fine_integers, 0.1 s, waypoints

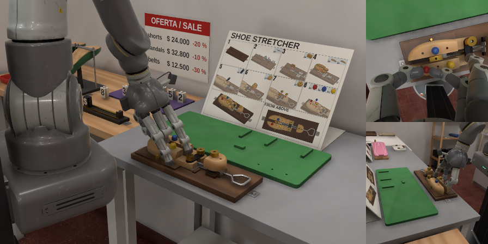R 383 143 60, 26 -2 -97, 0 -100 2, 10, tips 0 -19 158, 30 95 177, 0 15 160, -30 97 176. Camera -159 -745 547, 53 75 -39, 82 -57 1
38329,14312,5982,30928,-7,4032,1014,0,-1888,15757,3034,9543,17673,0,1455,15981,-3034,9687,17581

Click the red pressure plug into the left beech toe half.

38364,14301,5958,30935,-13,4024,1508,0,-2133,15760,3034,9424,17612,0,1682,15973,-3034,9721,17561
